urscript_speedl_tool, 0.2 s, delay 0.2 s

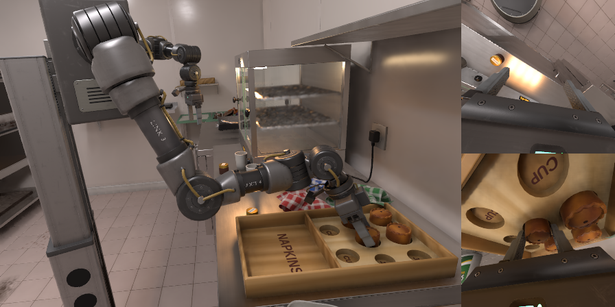R 305 413 592, 47 87 -16, 33 0 94, 52. L -179 231 1284, 0 100 0, -43 0 90, 110. Base. Camera 456, -2 30 95, 100 7 0

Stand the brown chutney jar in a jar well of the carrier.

speedl(in_tool([-0.021, -0.002, -0.028, 0.00, 0.00, 0.00]), a=5) # right
rq_move(128) # right
speedl(in_tool([0.000, 0.000, 0.000, 0.00, 0.00, 0.00]), a=5) # left
rq_move(0) # left
set_base([0.000, 0.000, 0.00])
